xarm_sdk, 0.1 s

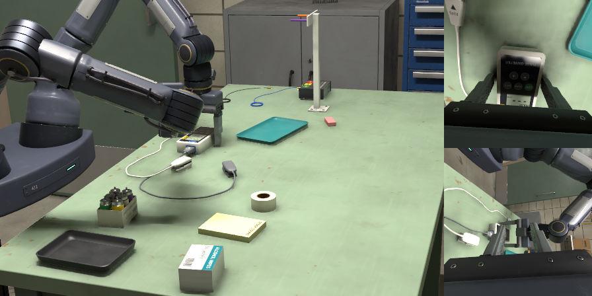R 471 33 979, -62 75 -23, -7 24 97, 42. L 441 257 837, 0 0 -100, 100 1 0, 81. Camera 1267 -1308 1417, -42 85 -33, 90 43 -5
right.set_servo_cartesian([470.6, 33.4, 978.7, 103.4, -5.9, -141.5])
right.set_gripper_position(325)
left.set_servo_cartesian([441.4, 257.1, 837.3, -179.9, 0.2, 90.5])
left.set_gripper_position(625)

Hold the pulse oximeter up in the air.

right.set_servo_cartesian([470.7, 33.4, 978.7, 103.4, -5.9, -141.5])
left.set_servo_cartesian([441.4, 256.7, 837.3, -180.0, 0.2, 90.5])
left.set_gripper_position(316)
